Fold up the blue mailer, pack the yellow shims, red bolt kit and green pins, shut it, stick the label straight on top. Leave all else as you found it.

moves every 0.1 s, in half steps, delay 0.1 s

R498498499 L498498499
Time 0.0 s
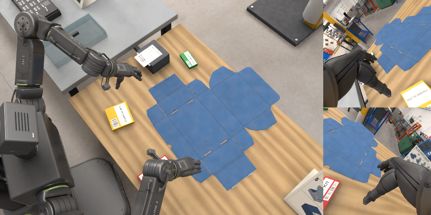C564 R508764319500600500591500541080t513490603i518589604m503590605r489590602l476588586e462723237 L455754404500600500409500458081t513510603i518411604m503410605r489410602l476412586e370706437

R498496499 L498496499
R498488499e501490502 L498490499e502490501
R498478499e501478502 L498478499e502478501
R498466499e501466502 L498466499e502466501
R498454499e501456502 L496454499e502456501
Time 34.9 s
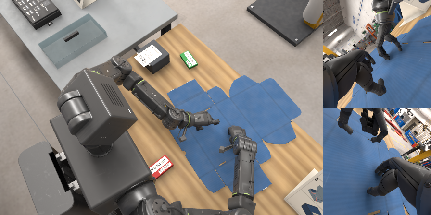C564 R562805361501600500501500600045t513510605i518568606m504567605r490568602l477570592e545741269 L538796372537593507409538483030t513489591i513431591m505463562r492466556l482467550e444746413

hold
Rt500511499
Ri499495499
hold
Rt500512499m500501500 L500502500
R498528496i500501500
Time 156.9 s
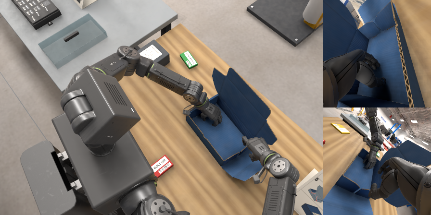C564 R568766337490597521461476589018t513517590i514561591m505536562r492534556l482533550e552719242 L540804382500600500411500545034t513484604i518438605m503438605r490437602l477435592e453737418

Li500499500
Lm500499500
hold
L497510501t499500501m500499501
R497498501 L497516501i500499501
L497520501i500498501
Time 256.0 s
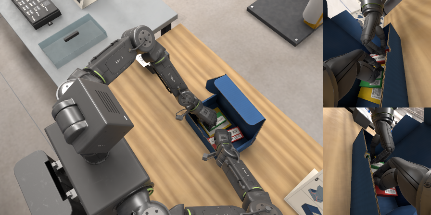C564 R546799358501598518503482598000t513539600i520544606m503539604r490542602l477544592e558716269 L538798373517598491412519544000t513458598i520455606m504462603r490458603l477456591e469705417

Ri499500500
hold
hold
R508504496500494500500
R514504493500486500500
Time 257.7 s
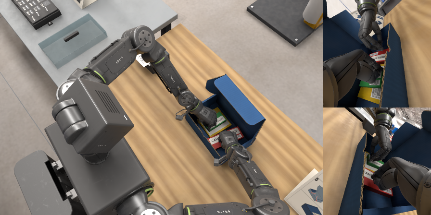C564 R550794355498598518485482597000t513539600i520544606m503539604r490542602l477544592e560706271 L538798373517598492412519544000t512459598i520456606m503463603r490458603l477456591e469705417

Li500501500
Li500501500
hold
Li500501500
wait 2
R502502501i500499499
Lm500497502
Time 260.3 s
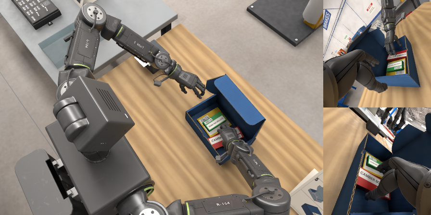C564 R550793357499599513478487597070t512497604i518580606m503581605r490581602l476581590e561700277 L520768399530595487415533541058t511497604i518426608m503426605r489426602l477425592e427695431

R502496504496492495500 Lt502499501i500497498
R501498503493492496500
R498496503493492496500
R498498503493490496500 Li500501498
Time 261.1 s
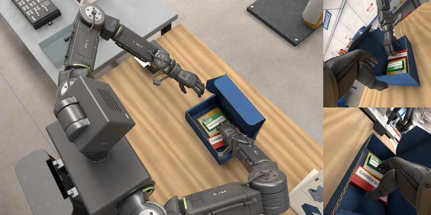C564 R551793359504600507467495594070t513498604i518581605m503581605r490581602l476581590e559694286 L519768399530595486415533540057t513496605i518426605m503426605r489426602l477425592e427695431

R499496504495490497500
R499496504493492496500
R499498502495494497500
hold
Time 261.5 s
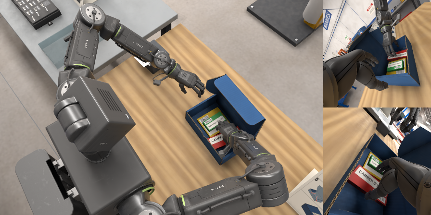C564 R551793359505600504462499593070t513498604i518581605m503581605r490581602l476581590e558691291 L519768399530595486415533540057t513496605i518426605m503426605r489426602l477425592e427695431

hold
hold
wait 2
R498498496
R496498495
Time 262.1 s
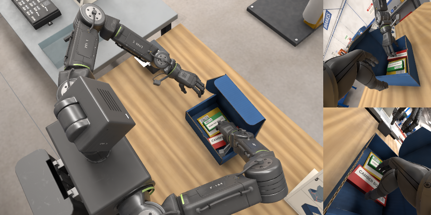C564 R551793360506600503461500592070t513498604i518581605m503581605r490581602l476581590e557690292 L519768399530595486415533540057t513496605i518426605m503426605r489426602l477425592e427695431

hold
hold
hold
R498516499
R499532502
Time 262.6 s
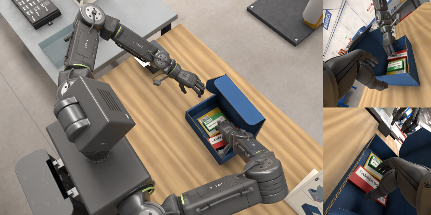C564 R551792359506600503461500592070t513498604i518581605m503581605r490581602l476581590e557690292 L519769399530595486415533540057t513496605i518426605m503426605r489426602l477425592e427695431

R498546503
R499546502
R497532501
R498516499
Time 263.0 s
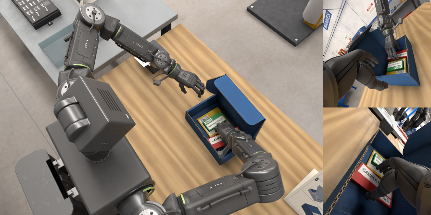C564 R551799360506600502461500592070t513498604i518581605m503581605r490581602l476581590e557696293 L519769399530595486415533540057t513496605i518426605m503426605r489426602l477425592e427695431

hold
hold
hold
Rt500506500i499494500m500495500r500495500l500495502
hold
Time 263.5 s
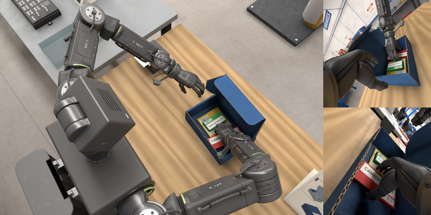C564 R551801360506600503461500592070t513498604i518581605m503581605r490581602l476581590e556698293 L519768399530595486415533540057t513496605i518426605m503426605r489426602l477425592e427695431

Rt500506500m500495500l500495502
Rt500506500i500495500m500495500r500495500l500495501
Rt500506500i500495500m500495500r500495500l500495500
Rt500501500i500495500m500495500r500495500
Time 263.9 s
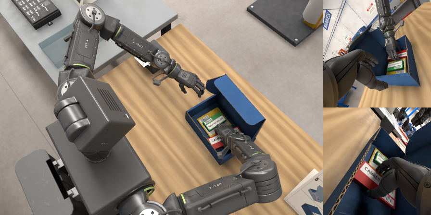C564 R551801360506600503461500592058t513504604i517574605m504575605r490575602l477574592e556698293 L519769399530595486415533540057t513496605i518426605m503426605r489426602l477425592e427695431

Ri500495500m500495500r500495500l500497500
Ri501500500m500495500r500495500l500495500
Rt500508500i500498500m500499500l500497500
Rt500517499i500495500m500499500r500499500
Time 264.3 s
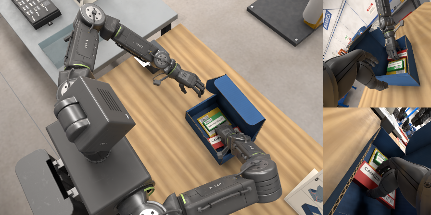C564 R551801360506600503461500592054t513504604i517570605m504570605r490569602l477569592e556698293 L519769399530595486415533540057t513496605i518426605m503426605r489426602l477425592e427695431

Rt501523498i500490499m500498499r500498500
Rt501521498m500496499
Ri500489499m500494499l500499500
hold
Rt501520498
hold
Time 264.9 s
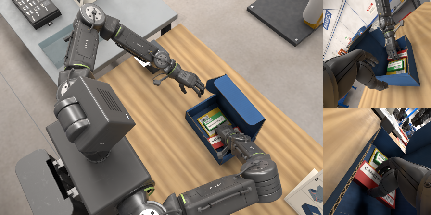C564 R551801360506600503461500592051t513507604i518570605m503571605r490570602l476566592e556698293 L519769399530595486415533541057t513496605i518426605m503426605r489426602l477425592e427695431

hold
R501496496501496498500
R502494494501492498500
R506496492501486498500
R508496488502482501500
R509498487502478501500
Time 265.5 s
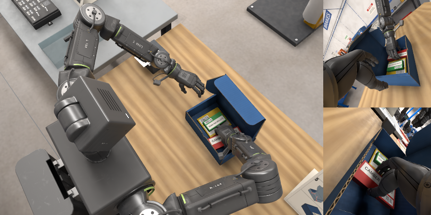C564 R551801360507600503458500591051t513507605i518570605m503571605r490569602l476566592e557698293 L519769399530595486415533540057t513496605i518426605m503426605r489426602l477425592e427695431

R511500488500476500500e499508497
R507500490e500510500
hold
hold
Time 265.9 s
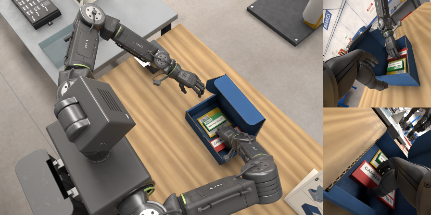C564 R553801358506600504446500584051t514507605i518570605m503571605r490569602l476566592e557699293 L519769399530595486415533540057t513496605i518426605m503426605r489426602l477425592e427695431

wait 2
Rt499510500i500495500m500497500r500499500
Rt501500500i500499500m500499500r500499500
Rt500499500i500501500m500501500r500501500l500501500
Rt500499500i500502500m500502500r500502500l500502500
Rt500499500i500502500m500503500r500503500l500503500
Rt500498500i500503500m500503500r500504500l500504500
Rt499496500i500505500m500504500r500507500l500509499
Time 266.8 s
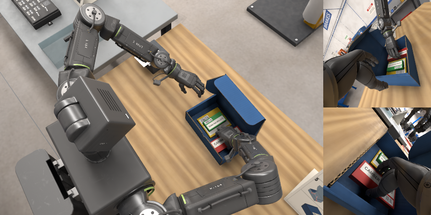C564 R553801358506600504445500584056t514504605i518573605m503573605r490571602l476569592e557699292 L519769399530595486415533540057t513496605i518426605m503426605r489426602l477425592e427695431

Rt499497500l500509499
hold
Rm500501500
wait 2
R499494497t500501500
R498486499
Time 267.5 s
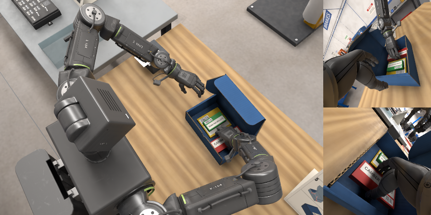C564 R553801358506600504445500584063t513501605i518577605m503577605r490578602l476578591e557699292 L519769399530595486415533540057t513496605i518426605m503426605r489426602l477425592e427695431

R498472496
R496456495500504500500
R494436491500512500500
R489416488500524500500
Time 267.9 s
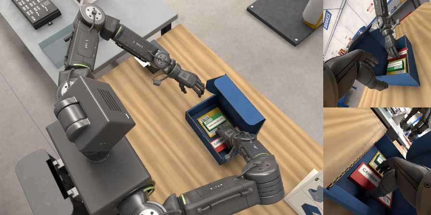C564 R553797358506600504446500584063t513502605i518577605m503577605r490578602l476578591e557695292 L519769399530595486415533540057t513496605i518426605m503426605r489426602l477425592e427695431

R487420487500526500500
R489446491502518501500
hold
hold
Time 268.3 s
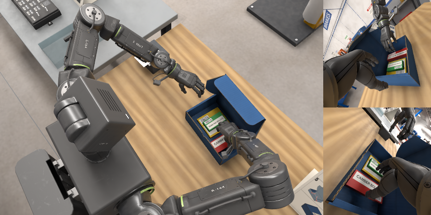C564 R551785356507600504457500590063t513502605i518577605m503577605r490578602l476578591e558683288 L519768399530595486415533541057t513496605i518426605m503426605r489426602l477425592e427695431

hold
hold
R499490490498504499500t500503500i500497500m500498500r500498500l501498501e502494489 L499486504
R499480483498510499500t500508500i500496500r500497500e504488479 L501476510498498499500
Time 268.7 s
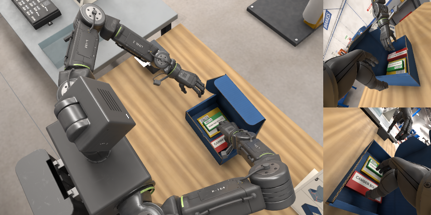C564 R551784356506600504458499591063t513502605i518577605m503577605r490578602l476578591e558683287 L520769399530595486415533540057t513496605i518426605m503426605r489426602l477425592e427695431

R500474478500514500500t500502500i500498500r500499500e504482472 L500468514e486492500
R500472478500514500500t500509500i500495500m500497500r500498500e503480473 L501464517e486490500
R500472478499514502500t499498500i499500500m500499500r500499500e502480475 L501464517500498500500e488488499
R500470478497514501500e501480477 L501464520500496500500
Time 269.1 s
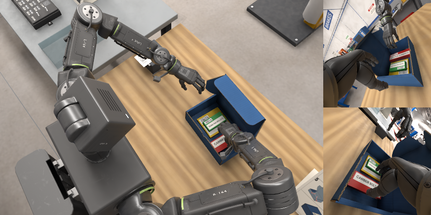C564 R551781353507600503464500593055t513507605i518574605m503575605r490576602l477576591e559680283 L520764401530594486414533540057t513496605i518426605m503426605r489426602l477425592e424693431

R502472479502514501500i500502500e503484466 L502460523
R505470474509514504500t500498500e505492453 L502446530500496500500
R505470470517514507500 L503430538498496499500
R506474466526514508500 L522424536500494500500
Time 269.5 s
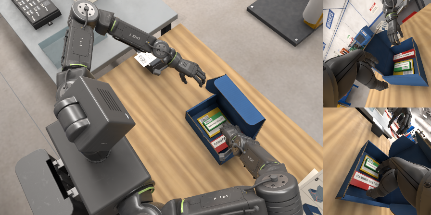C564 R551776350506600503472499596056t512505605i518574605m503574605r490575602l477576591e559676278 L520757406530594486414533538057t513496605i518426605m503426605r489426602l477425592e422690430

R508478462535514509500 L549430523501492503500
R510482463543512512500 L582442507502490504500
R514482461546512514500e482656318 L609454491503490507500
R527478448537516510500e461638330 L625462482503490507500
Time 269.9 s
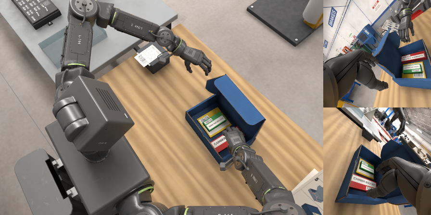C564 R552772345502598521480479596056t512505605i518574605m503574605r490575602l477576591e561684259 L527746411530595487412533534057t513496605i518426605m503426605r489426602l477425592e426683430

R535470432523522508500e455572365 L630466478504490508500
R542454429507524507500 L604472480504490505500
R549434441497522508500 L561482488
R559416458494520506500
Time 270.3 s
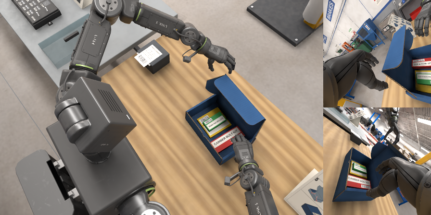C564 R558767336500593537492463593056t512505605i518574605m503574605r490575602l477576591e555698235 L548740408526596490409528530057t513496605i518426605m503426605r489426602l477425592e448675425

R569402476493514503500
R571402502494512501500
R566412534496510502500
R558432568494510501500
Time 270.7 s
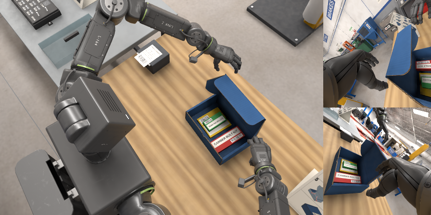C564 R569752331501594534502466594056t512505605i518574605m503574605r490575602l477576591e552689229 L551739408526596491408527528057t513496605i518426605m503426605r489426602l477425592e451673424

R546450600493510500500
R539462622491512499500
R535468631491512499500 L497498501
R528474610494510498500
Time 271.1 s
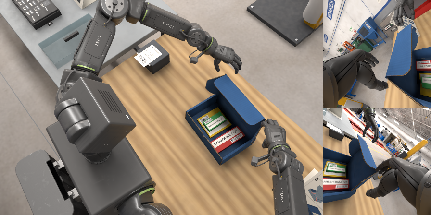C564 R579742345501595530508470595056t512505605i518574605m503574605r490575602l477576591e557680244 L551739408526596491408527528057t513496605i518426605m503426605r489426602l477425592e451673424

R515484568
hold
hold
hold
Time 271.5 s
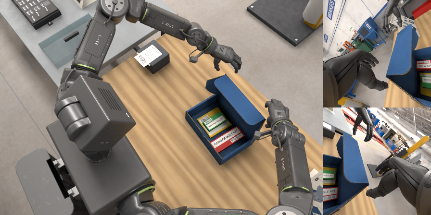C564 R583739359503596527512473596056t512505605i518574605m503574605r490575602l477576591e559675259 L551739408526596491408528528057t513496605i518426605m503426605r489426602l477425592e451673424

hold
hold
hold
hold
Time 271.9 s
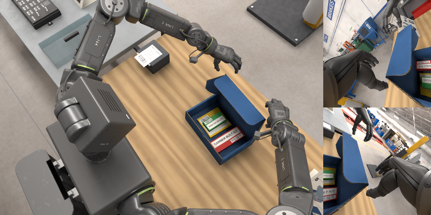C564 R583739359503596527512473595056t512505605i518574605m503574605r490575602l477576591e559675260 L551739408526596491408528528057t513496605i518426605m503426605r489426602l477425592e451673424

R496498499 L496498499
hold
hold
hold
R498522499 L498524499
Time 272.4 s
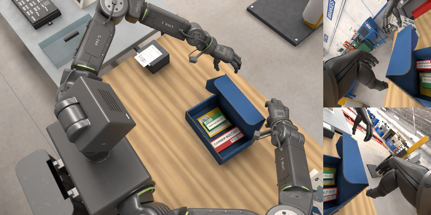C564 R582739359503596527512473595056t512505605i518574605m503574605r490575602l477576591e559675260 L551739408526596491408528528057t513496605i518426605m503426605r489426602l477425592e451673424

R498548499 L498548499
R498566499 L499566497
R493566500 L497568493
R472548506501500498500 L492550473501500498500
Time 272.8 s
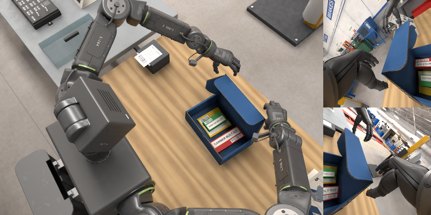C564 R582746360503596527512473596056t512505605i518574605m503574605r490575602l477576591e560678261 L551745408526596491408528528057t513496605i518426605m503426605r489426602l477425592e452677424

R448526506504498498500 L484528451501504498500
R433516496506494499500 L470516440499508494500
R429516484508490498500 L457516442497512493500
R431524474508486498500 L447524450497514491500
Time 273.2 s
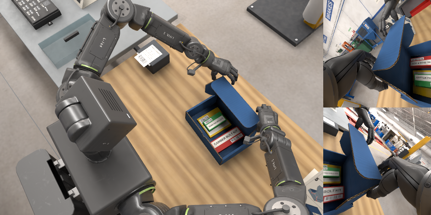C564 R576752360503596529511471595058t511503604i518574605m503574605r490575602l477576591e560677264 L549752402527596491409529530059t512497605i518426605m503426605r489426602l477425592e453679424

R434532469510484499500t503502500 L443532455497516491500t502498500
R441540466512484501500t504503500e507570440 L444540461495514489500
R445544463512486501500t504503500e504588436 L445544463493514488500t503497500
R449550464513490502500t504503500e500596435 L447550467493510488500
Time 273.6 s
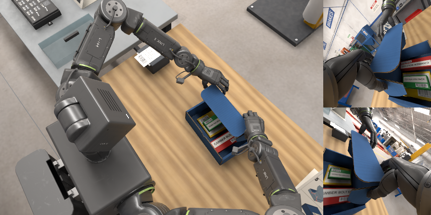C564 R565757356501594534502466594058t511503604i518574605m503574605r490575602l477576591e560681259 L541757394531594487414534537059t511497604i518425605m503426605r489426602l477425592e446685428

R453556466516492501500 L449556471493508486500
R458562470516494501500 L455562477493506486500t503498500
R466562472516496501500t503503501 L461562483493504486500i500501501
R480544480 L472546491t503498500
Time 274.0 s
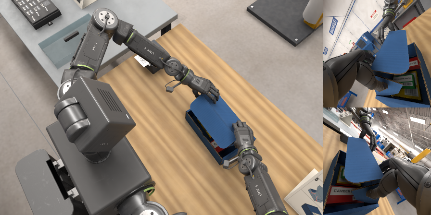C564 R558767350499591542497458591058t512504604i518575605m503574605r490575602l477576591e559698248 L533766389538591481419542540058t512496604i518425605m503426605r489426602l477425592e436702430

R490524486i500499500 L483526496
Li500502500
Li500503500
Ri500498500
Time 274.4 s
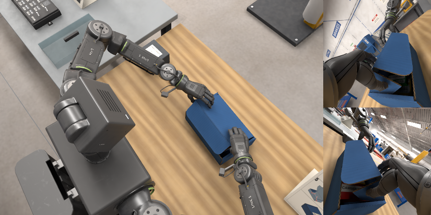C564 R555772348498589546496454589057t513505605i518575605m503574605r490575602l477576591e556710242 L529772388541589479421546540058t513495604i518424606m503426605r489426602l477425592e430713428

Li500503500
Lt501499501i500503500
hold
Rt501501499 Li500504500
R497496501i500498500
Lt500499500i500502500r500501500l499500500
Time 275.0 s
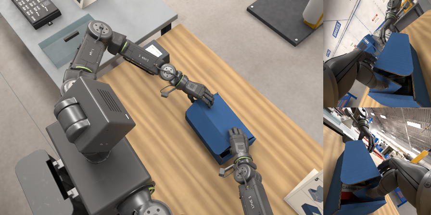C564 R555772348498589546496454589057t514505604i518575605m503574605r490575602l477576591e556710242 L529772388541589479421546540058t513496605i518425605m503426605r489426602l477425592e430713428

Rt500502500 Lt500494500i500503500m500502500r500505500l500504500
Ri500499501 Lt500493500l500504500
Li500504500m500502500l500503499
Li500505500m500502500r500503500
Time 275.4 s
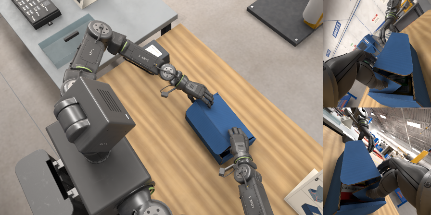C564 R555772348498589546496454589057t513504604i518574606m503574605r490575602l477576591e556710242 L529772388541589479421546540055t513493605i517425605m503427605r489430602l478431593e430713428

Li500506500m500502500l499500499
Rt500503501i500499500 Lm500502500r500502500l499500499
Lt500497500
Rt500500501i500502500m500503500r500502500l500502499 L496496499t500498500i500503500
R497498493i500502499 L483478508500494500500t500499500i500501500
